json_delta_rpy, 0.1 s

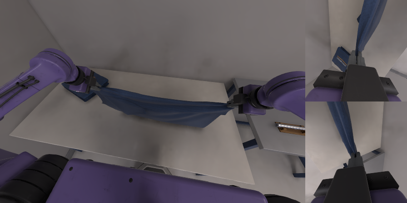R 422 -286 1166, 45 -1 -89, 89 0 45, 4. L 430 328 1165, 45 0 -89, -89 2 -45, 7. Base. Head 9 54. Camera 122 11 1537, 58 9 -81, 15 -99 0

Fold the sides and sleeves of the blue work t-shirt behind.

{"right": {"position": {"x": -3.4, "y": -0.2, "z": 15.0}, "rotation": {"roll": 0.2, "pitch": -0.7, "yaw": 0.0}, "grip": 0.02}, "left": {"position": {"x": -3.6, "y": 0.0, "z": 15.1}, "rotation": {"roll": 0.0, "pitch": -0.9, "yaw": 0.0}, "grip": 0.08}}
